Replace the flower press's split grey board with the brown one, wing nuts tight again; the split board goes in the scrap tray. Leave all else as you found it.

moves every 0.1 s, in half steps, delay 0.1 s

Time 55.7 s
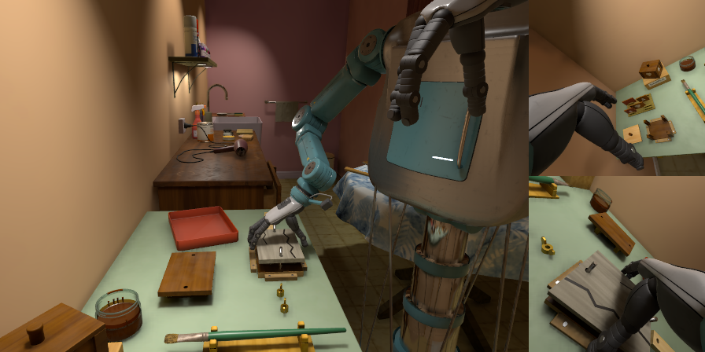C517 R512611457500600500400500492096t515476616i521617617m504616619e539537528 L544508337500600500589500546096t515512623i521394624m504394625e617500313

Rt500503502m500496503
Rt500502502i500498502m500496503
Rt500502501i500501499m500495503
Rt500502501m500495503
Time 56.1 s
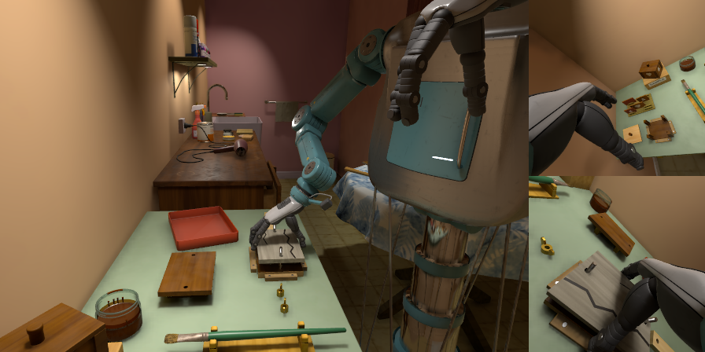C517 R511611457500600500400500492096t515480619i521614620m504612623e539537528 L544508336500600500589500546096t515512623i521394624m504394625e617500313

Rt500505503m500499500
Rt500505503
Ri500499500m500497500
Rt500509502i500494503m500493502
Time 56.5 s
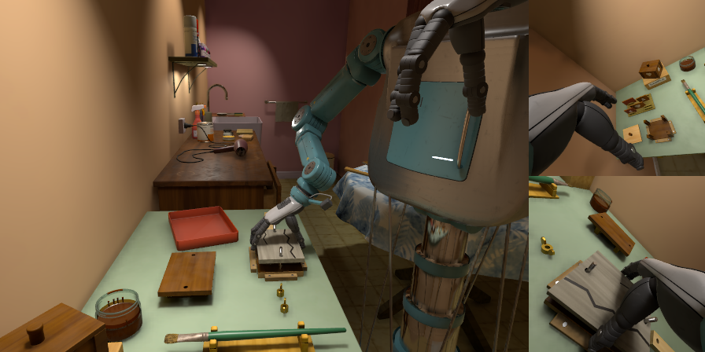C517 R512611457500600500400500492096t515482621i521615619m504612623e539537528 L544508337500600500589500546096t515512623i521394624m504394625e617500313

Rt501517504i500488505m500489503
Rt501523504i500485505m500487502
Rt500521504
Rt500521504m500488502
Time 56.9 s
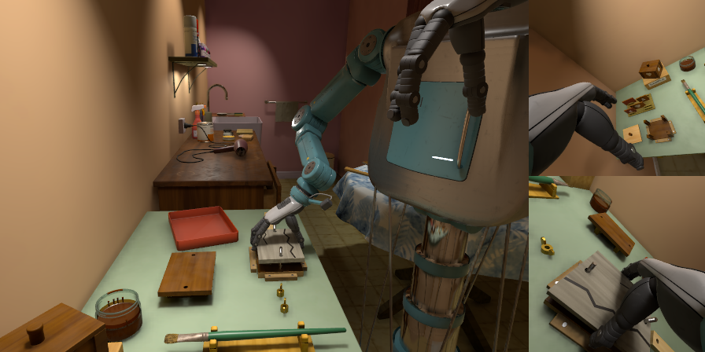C517 R511611457500600500400500492096t515486621i521611620m504609624e539537528 L544508336500600500589500546096t515512623i521394624m504394625e617500313

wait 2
R502494498
R500486498
R500480498
R500474500
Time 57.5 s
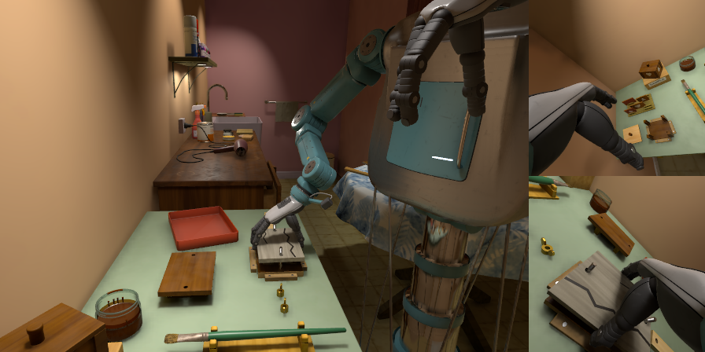C517 R512609457500600500400500492096t515486621i521612620m504610624e538536529 L544508337500600500589500546096t515512623i521394624m504394625e617500313

R500474500
R500474500
R500474498
R500474498m500486502e490488502
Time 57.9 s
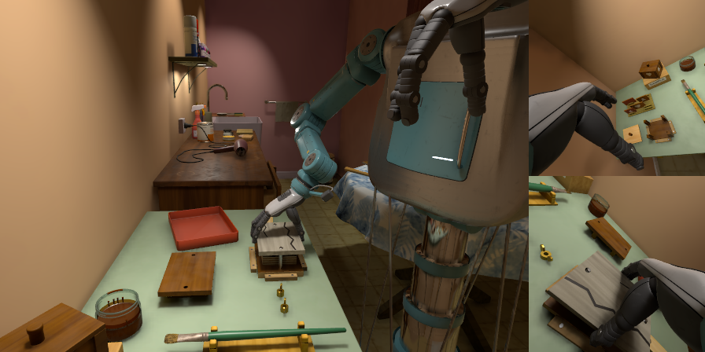C517 R512604457500600500400500492096t515487622i521612620m504610624e538534530 L544508337500600500589500546096t515512623i521394624m504394625e617500313

R500474500e488488503
R500476500
R500486500t498518503m501486502
hold
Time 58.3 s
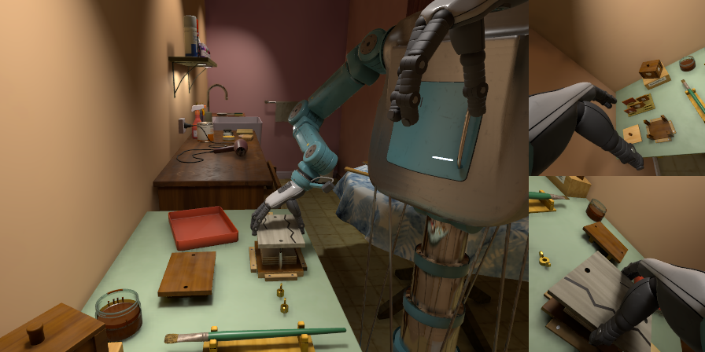C517 R512599457500600500400500492096t516487622i521612620m504610624e536532531 L544508336500600500589500546096t515512623i521394624m504394625e617500313

hold
hold
R492482506500498500500
R481466515500496500500
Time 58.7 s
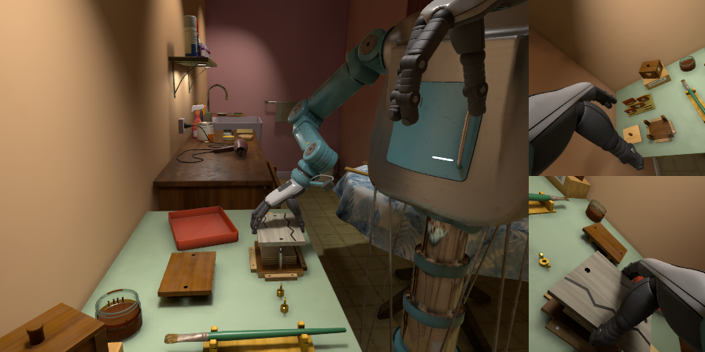C517 R511597458500600500400500491096t516487622i521612620m504610624e536532531 L544508336500600500589500546096t515512623i521394624m504394625e617500313

R458466532500494500500
R436478549500492500500
R423488560498492500500
R417496562498492500500
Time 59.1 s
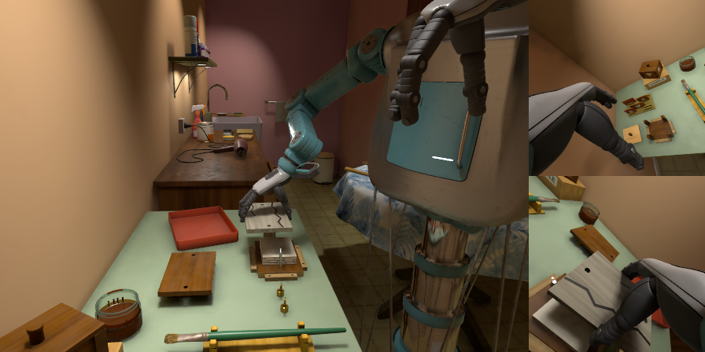C517 R499592467500600500401500486096t516487622i521612620m504610624e533521540 L544508337500600500589500546096t515512623i521394624m504394625e617500313

R417498562500490500500
R419498562500490500500
R419498562500492500500
R417498562500492502500
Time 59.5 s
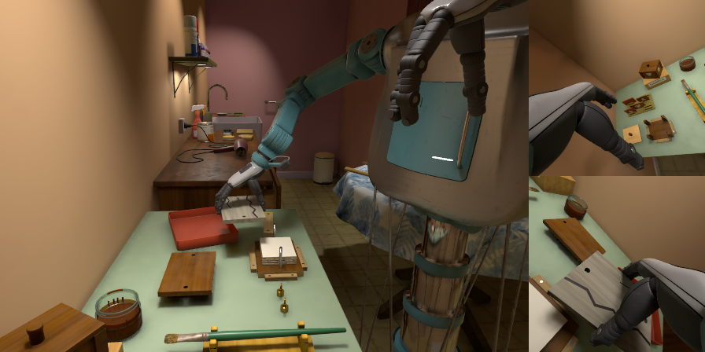C517 R482592480501600500402501479096t516487622i521612620m505610624e533511545 L544508336500600500589500546096t515512623i521394624m504394625e617500313

R417498562498490502500e492470506
R419500564498490500500
R419502564500492500500
R423510560500492500500
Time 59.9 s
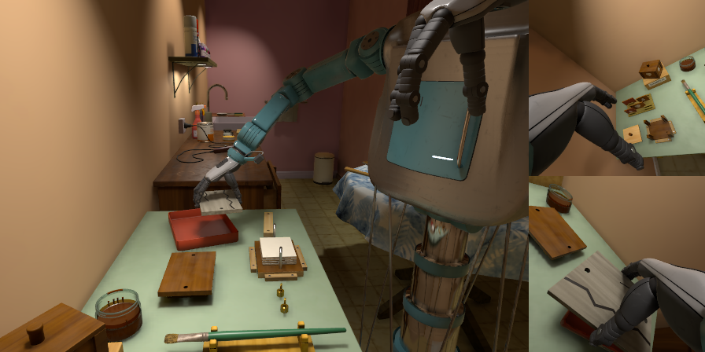C517 R464592494501600499404500472096t516487622i521612620m505610624e531507546 L544508337500600500589500546096t515512623i521394624m504394625e617500313

R430532552500490500500t497517503m500485502
R444554541500490500500
R467564526500492502500
R487560513500494502500
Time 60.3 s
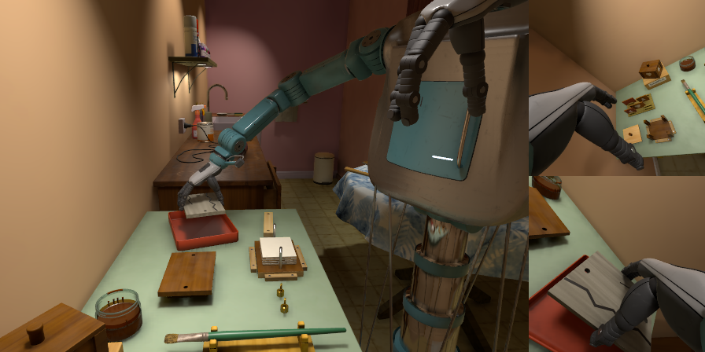C517 R452602502501600498406500466096t514487622i521612620m504610624e526512539 L544508337500600500589500546096t515512623i521394624m504394625e617500313

R496538504
hold
hold
hold
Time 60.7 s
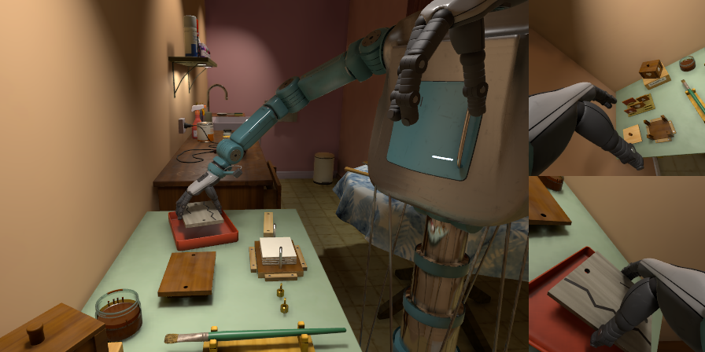C517 R452607503500600498406500465096t514486622i521612620m504610624e525514536 L544508336500600500589500546096t515512623i521394624m504394625e617500313

hold
hold
R502500500
Rt500517503i499487504m501484502
R502500502
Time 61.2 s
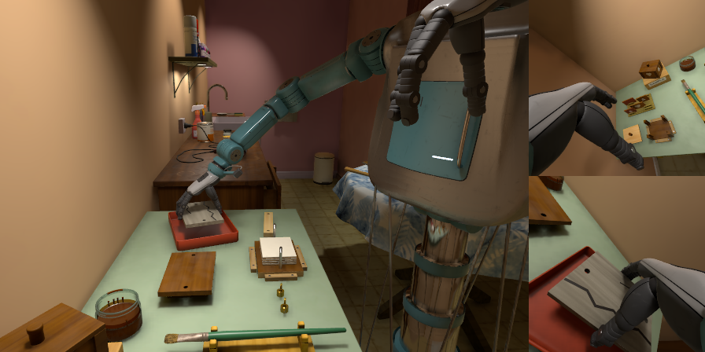C517 R452607503501600498406500465096t514486622i521612620m504610624e526514536 L544508337500600500589500546096t515512623i521394624m504394625e617500313

hold
R500500500
R500504498
R500518498
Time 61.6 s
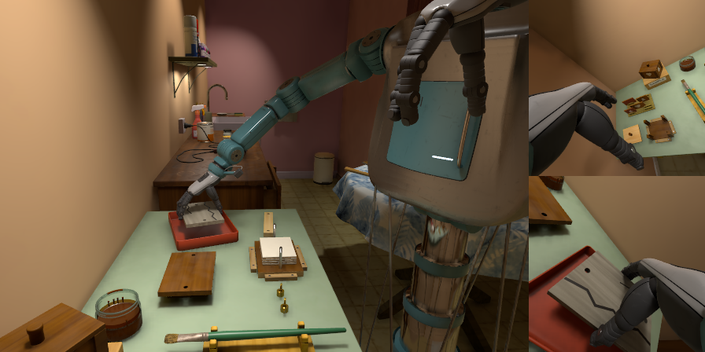C517 R452607503501600498406500465096t515487622i521612620m505610624e526515536 L544508337500600500589500546096t515512623i521394624m504394625e617500313

R502536498
R500542498
R500540500
R500532500e493518474
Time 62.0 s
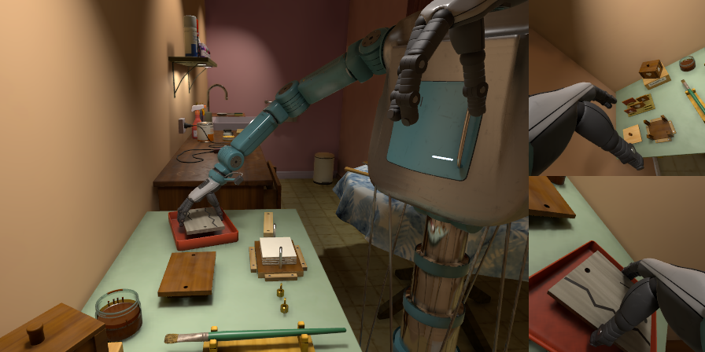C517 R452614503501600498406500465096t515487622i521612620m505610624e525520530 L544508337500600500589500546096t515512623i521394624m504394625e617500313

R500524500t499512502i499490503m500488502e495514480
R498516500t500504501i500497501m500496501
R502518502t500499500i500501500m500501500
R504518502t500498499i500501499m500501499
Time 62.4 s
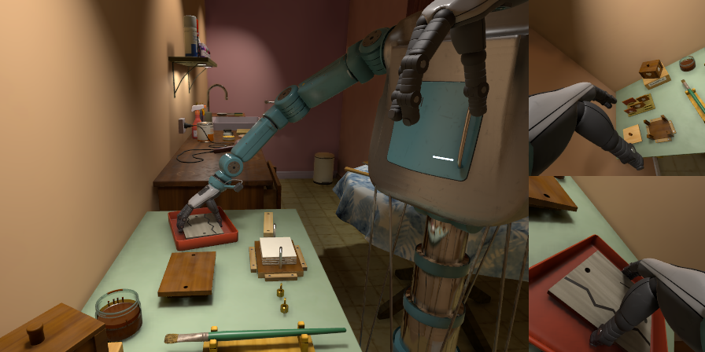C517 R452618503499600498406498465096t516487622i521614619m505611624e525522528 L545508336500600500589500546096t515512623i521394624m504394625e617500313

Rt499498498i500501499m500501499
Rt499499498i500502498m500502499
Rt499496497i500506496m500506496
Rt500490494i500507495m499510493
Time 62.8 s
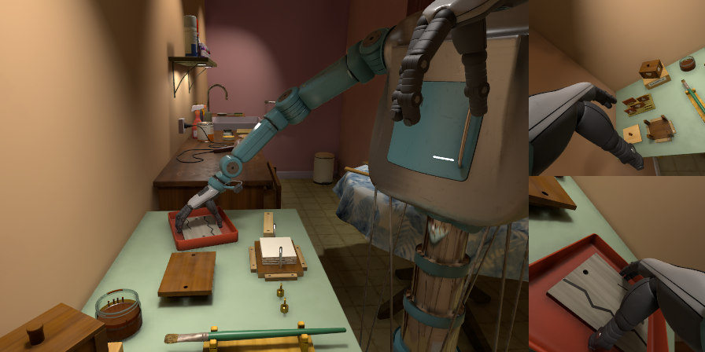C517 R451619503498600498406498465096t516483620i521615618m505613622e525523527 L545508336500600500589500546096t515512623i521394624m504394625e617500313

Rt503488493i500505497m499510493
Rt500490494i500501500m499507495
Rt497493494i500498501
Rt497499499i499500500
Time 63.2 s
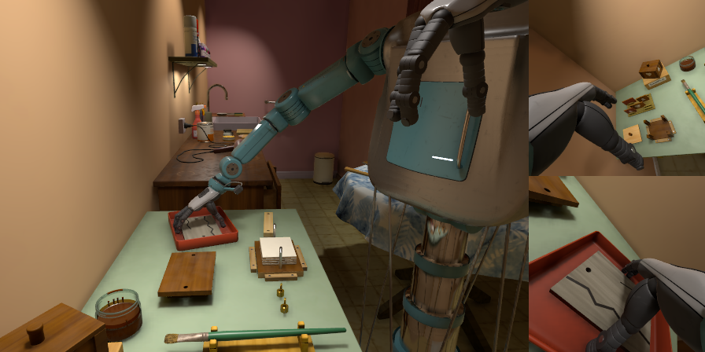C517 R452620503500600498406500465096t516470612i521620615m504624614e525524527 L544508337500600500589500546096t515512623i521394624m504394625e617500313

Rt499511506i499497502m500496502
Rt501518510i499492503m500492503
Rt501521509i500489504m500490503
R502498500m500493502
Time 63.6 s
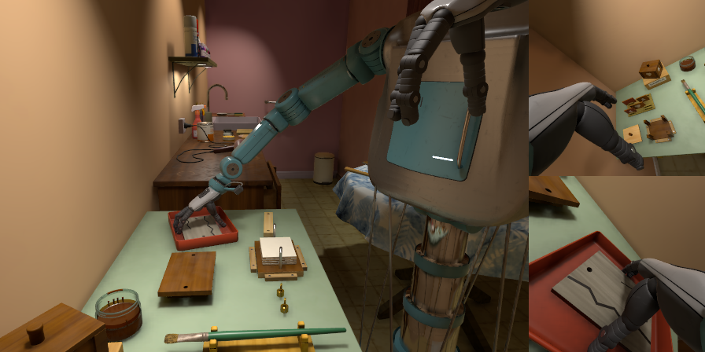C517 R452620503500600498406500465096t515478617i521616617m504620616e525523527 L544508336500600500589500546096t515512623i521394624m504394625e617500313

R500486498t501508503i500499500m500498500
R498470498t500494498i500507498m500505499
R500456498t500485492i500510495m500508497e493458530
R504448500t500485493
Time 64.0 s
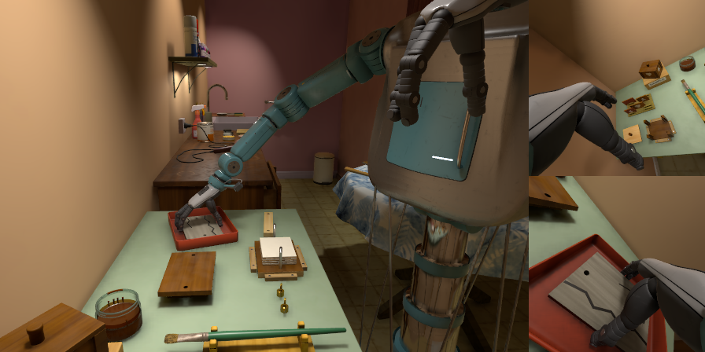C517 R452615503501600499406500465096t515483619i521616617m504619616e523517531 L544508337500600500589500546096t515512623i521394624m504394625e617500313

R502432498500504500500t499490495i500505497
R502418492500506500500t500500501i500498502m500498502
R503416470500508500500t500503501i500499500m500499500
R505428442500510500500t501509504i500495502m500497501
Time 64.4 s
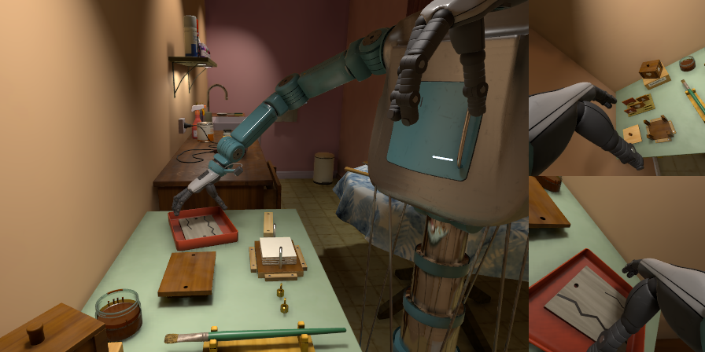C517 R452600501500600499405500468096t515472615i521621614m504622615e526509540 L544508337500600500589500546096t515512623i521394624m504394625e617500313

R506456418500510500500t500500499i500499500m500499500
R507482404500508500500t500506502i500495503m500497502
R509498395500508500500t500497498i500503499m500500501
R509500395500510500500t500501500i500502499m500501500e475530447
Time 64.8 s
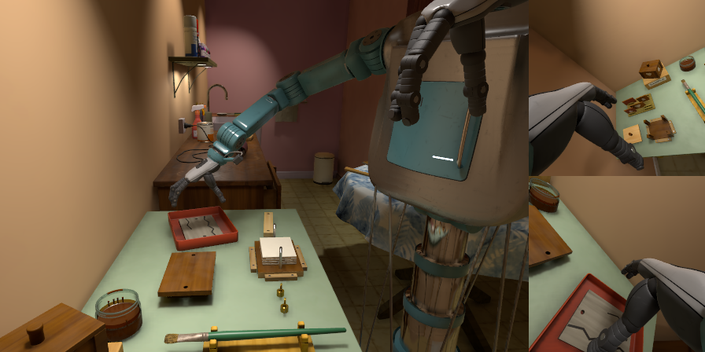C517 R454592483500600499403500474096t515477616i521618616m504620616e524513535 L544508336500600500589500546096t515512623i521394624m504394625e617500313

R509500395500510500500t500507504i500497502m500498501
R509500395500508500500t500498499i500499501m500499501
R511502395500508500500i500500501
R511500395500508500500t500494497
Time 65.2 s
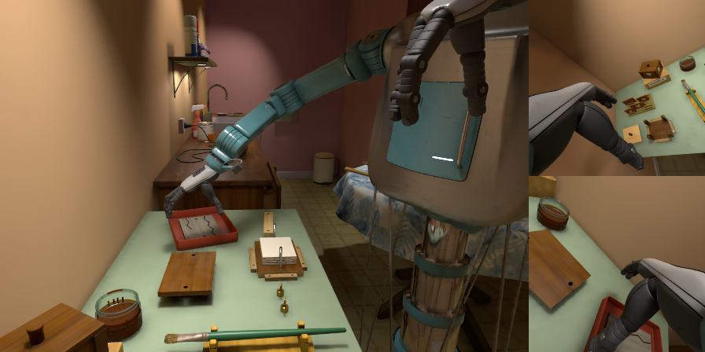C517 R456592461500600499402500481096t515479617i521618616m504619617e519519521 L544508336500600500589500546096t515512623i521394624m504394625e617500313

R509500395500508500500
R509504397502508500500
R509522405502510500500e493522406
R508540416500510500500e501522406
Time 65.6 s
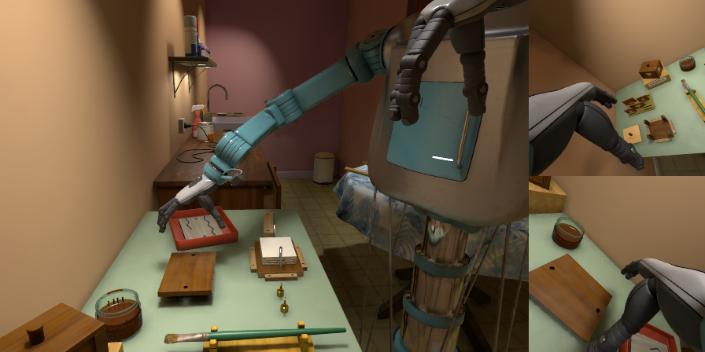C517 R458593439500600500401500487096t515475615i521620616m504620617e516525502 L544508337500600500589500546096t515512623i521394624m504394625e617500313

R505556444500508502500
R503560472500506502500
R502544492
R500522498
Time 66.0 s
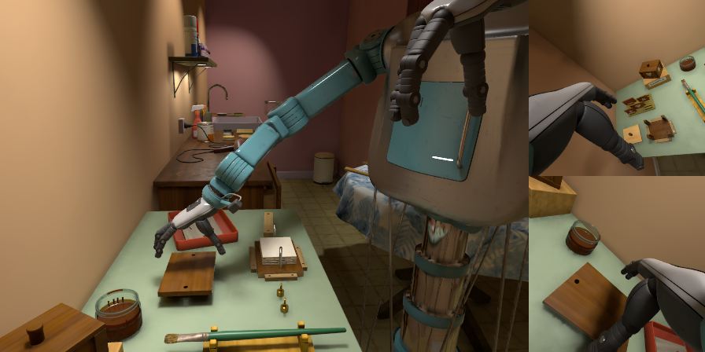C517 R459604429500600500400500493096t515475615i521620616m504619617e519530489 L544508336500600500589500546096t515512623i521394624m504394625e617500313

R500508500
hold
hold
hold
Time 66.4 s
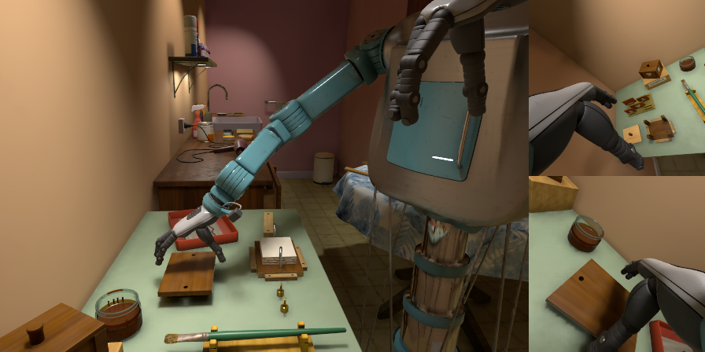C517 R459606429500600500400500493096t515475615i521620616m504619617e519530488 L544508336500600500589500546096t515512623i521394624m504394625e617500313

hold
hold
hold
R498498500
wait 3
R498514500
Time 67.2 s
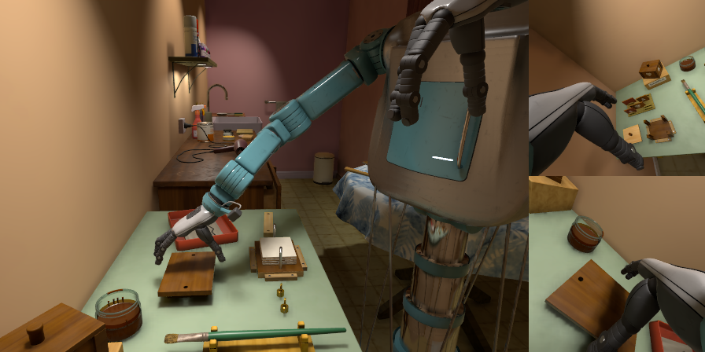C517 R458606429500600500400500493096t515475615i521620616m504619617e519530488 L544508336500600500589500546096t515512623i521394624m504394625e617500313

R498528500
R500540500
R500542500
R502528500
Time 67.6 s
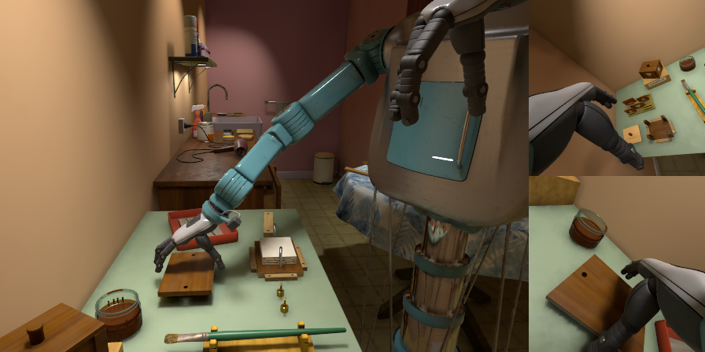C517 R458613429500600500400500493096t515475615i521620616m504619617e522532484 L544508336500600500589500546096t515512623i521394624m504394625e617500313

hold
R500500500
Rt500502502i500496503m500498502
Rt500505503i500494504m500496503
Ri500494504m500495503
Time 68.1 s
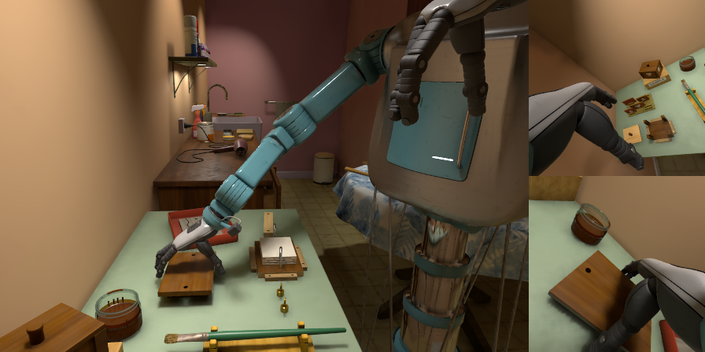C517 R458614429500600500400500493096t515475616i521618617m504619618e522533483 L544508337500600500589500546096t515512623i521394624m504394625e617500313

Ri500493504m500495503
Ri500499500m500495503
Rt500501501m500496503
Rt500502501m500495503
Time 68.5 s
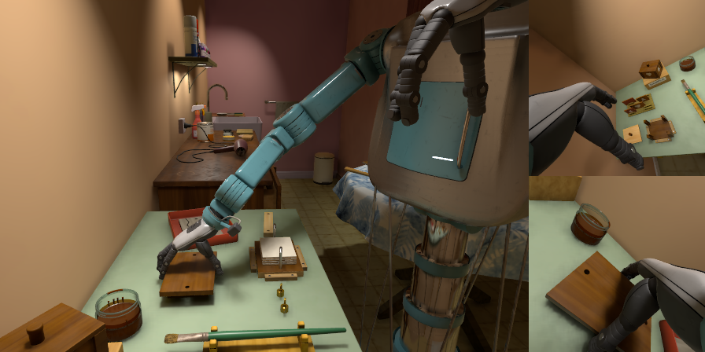C517 R458614429500600500400500493096t515480618i521612620m504613622e522533483 L544508337500600500589500546096t515512623i521394624m504394625e617500313

Rt500503502m500495503
Ri500501500m500495503
Rm500499500
Rt500508503i500496502m500498500
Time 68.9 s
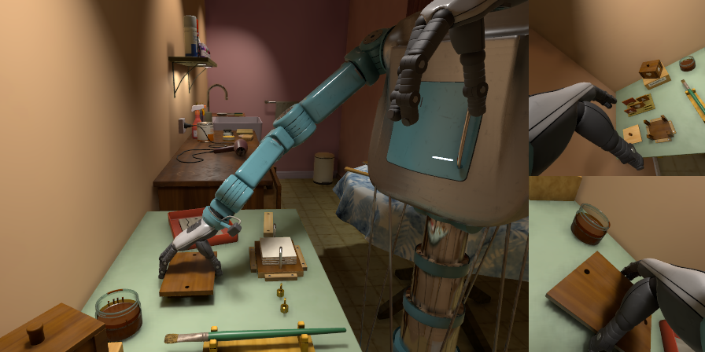C517 R458614429500600500400500493096t515481620i521615619m504609625e522533483 L544508337500600500589500546096t515512623i521394624m504394625e617500313

Rt500517504i500490503m500495500
Rt500522505i500486504m500491501
Rt500520504
Rt500520504i500488504m500489502
hold
Rt500519504
R500498500
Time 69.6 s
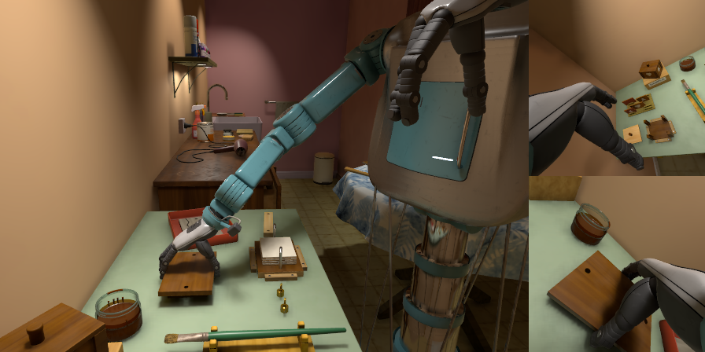C517 R458614429500600500400500493096t515486621i521611620m504609624e522533483 L544508337500600500589500546096t515512623i521394624m504394625e617500313

R500490500
R500478500
R500464500
R500452500
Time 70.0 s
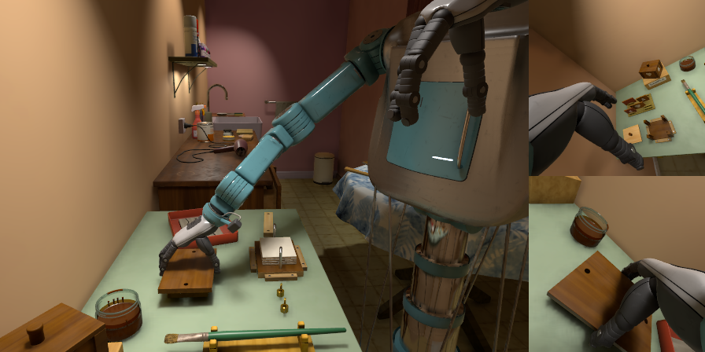C517 R458610429500600500400500493096t516486621i521611620m504609624e521532486 L544508336500600500589500546096t515512623i521394624m504394625e617500313

R506432504e478476541
R516420509e477470555
R543430524t498518503i499487504m500488501
R570450539
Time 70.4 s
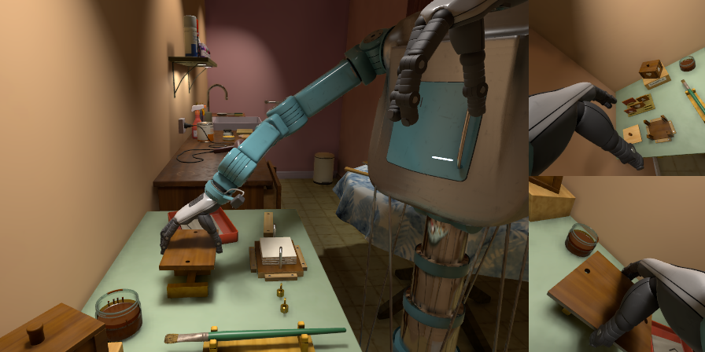C517 R465594432499600500400499493096t516487622i521612620m504610624e517527498 L544508336500600500589500546096t515512623i521394624m504394625e617500313

R584474548
R591492550
R595502549e521500565
R595502549t498516503i500485505m501487502
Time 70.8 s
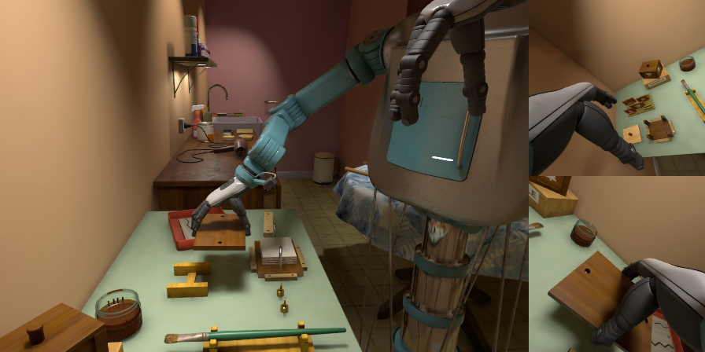C517 R481592441499600500400499493096t516487622i521612620m504610624e521527514 L544508337500600500589500546096t515512623i521394624m504394625e617500313

R593500549
R593502551
R593506549
R588512548e526500543
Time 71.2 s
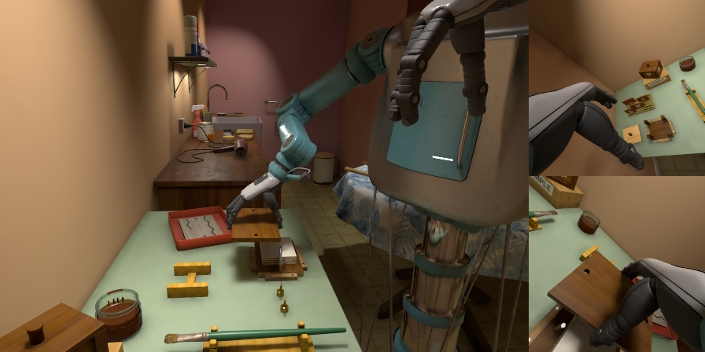C517 R501592452499600499400499493096t515486622i521612620m504610624e527528526 L544508337500600500589500546096t515512623i521394624m504394625e617500313

R568524537e521502527
R545534524
R523532511
R508524504
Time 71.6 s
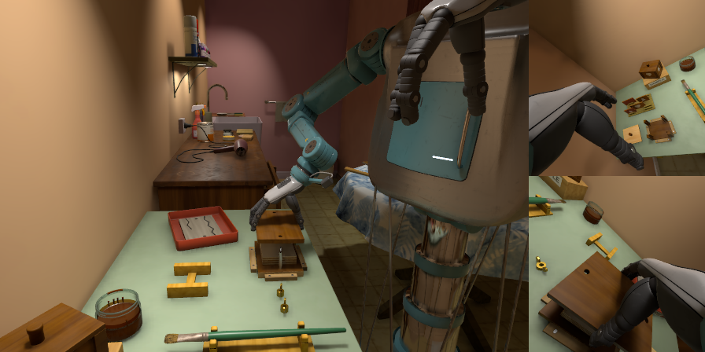C517 R512598458500600500400500493096t515486622i521612620m504610624e531529530 L544508337500600500589500546096t515512623i521394624m504394625e617500313

R500512500
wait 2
Rt498516503m501487502
R500500498
R498504498496500498500
